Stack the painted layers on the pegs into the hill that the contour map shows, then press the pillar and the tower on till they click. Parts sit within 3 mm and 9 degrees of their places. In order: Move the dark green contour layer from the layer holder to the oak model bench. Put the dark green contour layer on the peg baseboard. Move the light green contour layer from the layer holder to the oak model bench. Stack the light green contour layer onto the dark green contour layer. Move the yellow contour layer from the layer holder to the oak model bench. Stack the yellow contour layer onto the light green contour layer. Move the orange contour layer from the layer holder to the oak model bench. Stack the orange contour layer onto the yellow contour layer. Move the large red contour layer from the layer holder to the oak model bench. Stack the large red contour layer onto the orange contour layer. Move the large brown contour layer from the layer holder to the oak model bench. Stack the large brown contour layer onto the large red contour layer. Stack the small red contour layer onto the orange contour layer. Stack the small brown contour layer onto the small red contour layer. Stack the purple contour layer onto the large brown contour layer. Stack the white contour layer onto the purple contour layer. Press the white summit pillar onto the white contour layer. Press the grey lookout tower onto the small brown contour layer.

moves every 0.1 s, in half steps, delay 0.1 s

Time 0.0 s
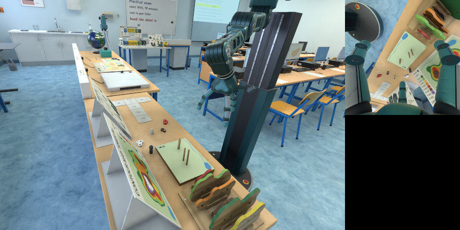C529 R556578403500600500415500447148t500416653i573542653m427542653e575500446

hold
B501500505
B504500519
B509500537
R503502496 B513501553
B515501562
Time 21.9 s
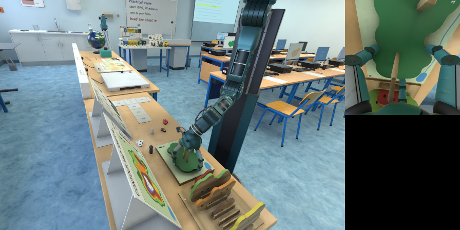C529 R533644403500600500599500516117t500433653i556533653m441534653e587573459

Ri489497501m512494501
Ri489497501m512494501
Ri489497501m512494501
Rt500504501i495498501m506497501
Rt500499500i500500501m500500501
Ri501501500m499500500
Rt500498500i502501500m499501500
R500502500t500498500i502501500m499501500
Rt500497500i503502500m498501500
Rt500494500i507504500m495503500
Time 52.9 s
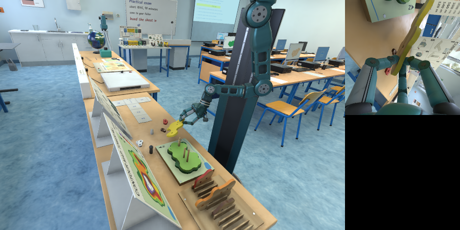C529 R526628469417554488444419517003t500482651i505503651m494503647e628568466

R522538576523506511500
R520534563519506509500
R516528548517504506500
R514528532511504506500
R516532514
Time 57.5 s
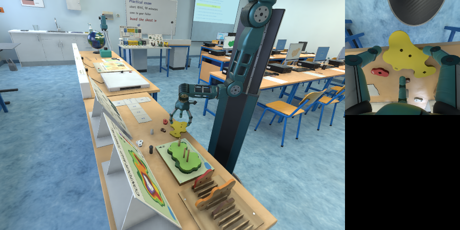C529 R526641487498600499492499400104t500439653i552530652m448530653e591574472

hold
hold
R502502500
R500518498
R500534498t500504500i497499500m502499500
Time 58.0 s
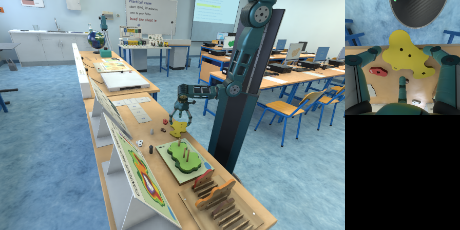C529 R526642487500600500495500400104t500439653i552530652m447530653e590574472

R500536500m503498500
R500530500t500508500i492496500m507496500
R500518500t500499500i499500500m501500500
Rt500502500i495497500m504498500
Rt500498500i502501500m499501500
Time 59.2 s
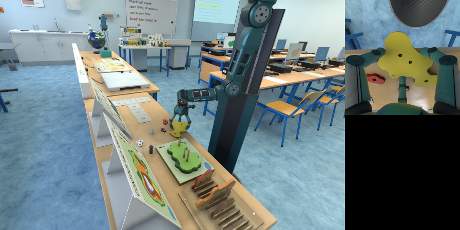C529 R526649487500600500495500400090t500448653i546527652m452528652e589574472

Rt500508499i487493499m513493499
Rt500509499m514492499
Rm514492499
Rm513493499
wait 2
R501480492496512503500
R503460480491524509500
R503456464484540514500
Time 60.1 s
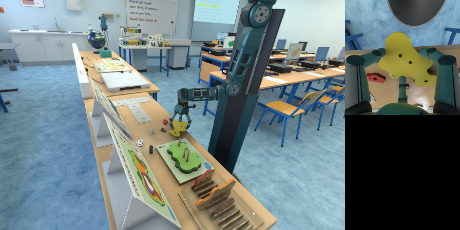C529 R526646486498600498489497401087t500449652i544525653m453527652e589574472

R507462450477554519500
R508466437473562523500
R512472427471564522500i488495498m513492499
R513474419467564518500i488495498
R511476415466564516500i488495498m513492499
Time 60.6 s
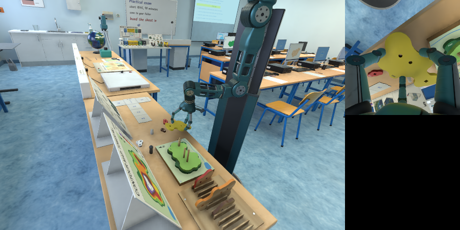C529 R528637470474595483444471422087t500449652i544525652m453527652e598574473

R510474412466566514500i488495499
R512474413466566510500i488495499
R512472413467562502500i488495499
R510470411468560496500i488495498m513492499
R506468410471560490500i488495498m513492499
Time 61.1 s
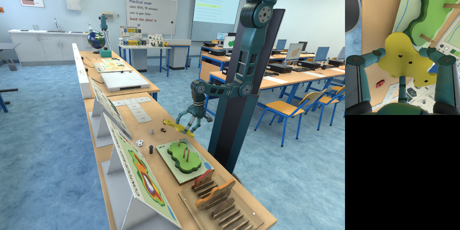C529 R530630446455587479416451478087t500449652i544525652m453527652e604574475

R504466410474560484500i488495498m513492499
R502466409479558479500i488496499m512492499
R500464409481558473500i488496499m512492499
R498464409484558466500i488496499m512492499
R498468411489558460500i488496499m513492499
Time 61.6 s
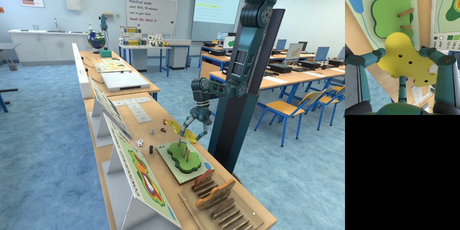C529 R532621423461591488412468535087t500449652i544525652m453527652e595574472

R496478423495554459500i488496499m513492499
R494490439499548462500i488496499m513492499
R492500455500542468500i488496498m512492499
R492508467504534472500i488496498m512492499
R495512477503528478500i488496499m513491499
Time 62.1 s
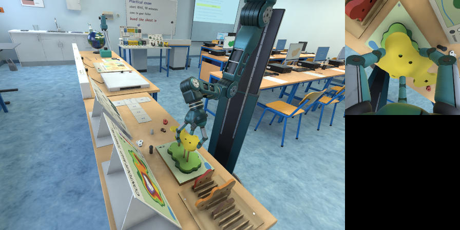C529 R532618406491600498431495572087t500449652i544525652m453527652e578571459

R496510485502522484500i488496499m512492499
R497506494i488496499m512492499
Ri488496499m512491499
Ri488496499m513491499
Ri488496499m513491499
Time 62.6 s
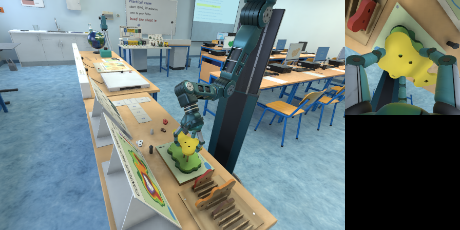C529 R531620403501600500440500580087t500449652i544525652m453527652e574570456

Ri488496499m512491499
R500500498i488497499m512492499
R503502496502500500500i488497499m512492499
R502504498i488497499m512491499
R500508500i488497499m512491499
R500512500i488497499m512491499
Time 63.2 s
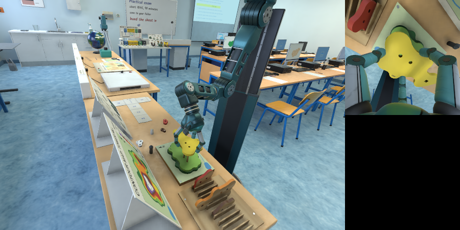C529 R532620403500600501440500580087t500449652i544525652m453527652e574570456

R500518500i489497499m512491499
R502526500i489497499m512491499
R500536500i489497499m512491499
R500542500i489497499m512491499
R500544500i489497499m512491499
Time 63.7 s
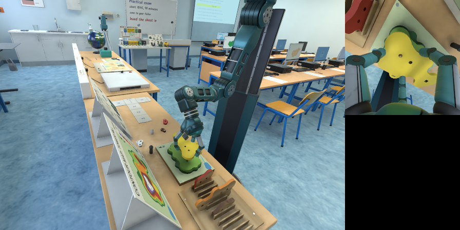C529 R532627403501600501440499580087t500449652i544525652m453527652e574570456

R500544500i489497499m512491499
R500542500i489497499m512491499
R500534500i489497499m512491499
R500524500i489497499m512491499
R502512500i489497499m512491499
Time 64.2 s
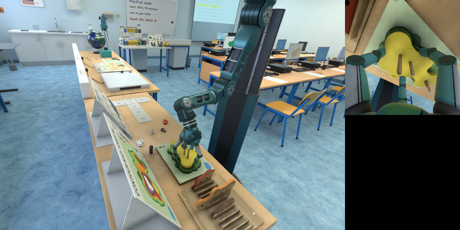C529 R532638403500600501440499580087t500449652i544525652m453527652e573569455

Ri489498499m512491499
Ri489498499m512491499
R500500500i489498499m512491499
Ri489498499m512491499
Rt500505499i492498499m509493499
Rt500502500i497499500m503498500
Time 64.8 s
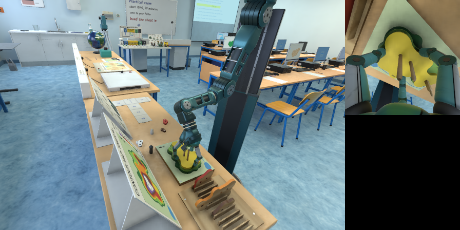C529 R532640403500600501440500580088t500449652i544526652m453527652e573569455

Rt500499500i501500500m499500500
Rt500499500i501501500m499501500
Rt500498500i502501500m499501500
Rt500497500i502501500m498501500
Rt500494500i505503500m495503500
Rt500492500i506504500m494503500
Rt500494500m497502500
Rm500500501
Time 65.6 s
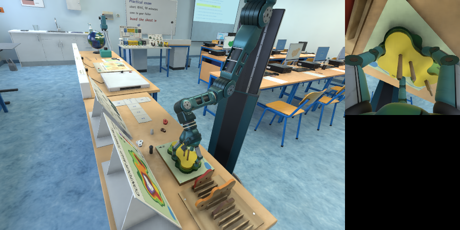C529 R532640403500600501440499580103t500441652i551529653m446531652e573569455

Rm501499500
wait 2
R500492500
R500484498
R503478494
R505476491498502498500t500503500i498499500m503499500
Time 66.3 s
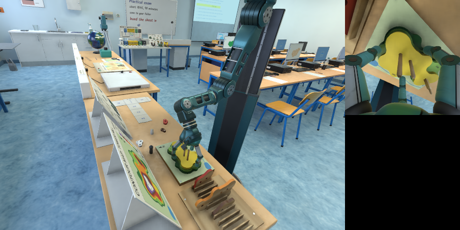C529 R532638403500600501440499580105t500439652i552530652m447530652e573569455

R508474483t500509500i493496500m507496500
R511474477498504498500t500512500i490494500m511494500
R514472472498504498500i490494500m511494500
R516472470498504498500t500506500i490494500m510494500
R517470466496504497500t500507500i490494500m510494500
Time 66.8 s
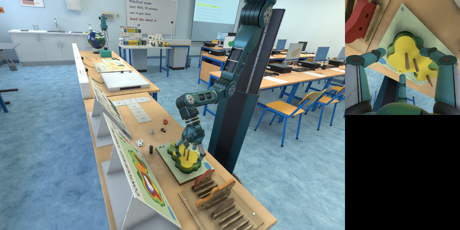C529 R534631398502600500442502582084t500450652i544525652m457525652e574569454

R521470462496504497500t500511500i490494500m510494500
R523472461498504498500t500512500i490494500m510494500
R526474459498504498500t500512500i489494500m510494500
R526478457t500512500i490494500m509495500
R528482457498502498500t500505500i495497500m504497500
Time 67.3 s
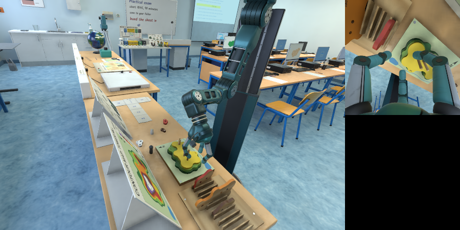C529 R540623388504600498445504584052t500465652i529517653m471517652e575569451

R530486458498504498500t500505500i497498500m504498500
R530488460t500502499i497498499m503498499
R532492460500502500500t500506498i492496497m507496497
R531498462500504502500t500501500i499499500m501499500
R529500465t500503500i497498499m504498499
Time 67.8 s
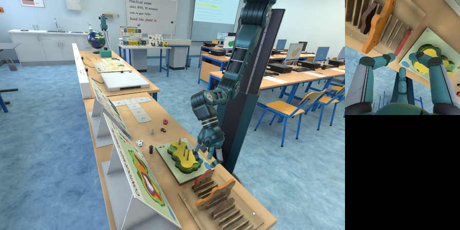C529 R548620377505600497448505585034t500473652i521512652m479512652e576568446

R529502467502502500500t500499501i503502501m497502501
R526504469502502500500m498501501
R526506473502502502500i503502501
R523508475
R521508477502504502500
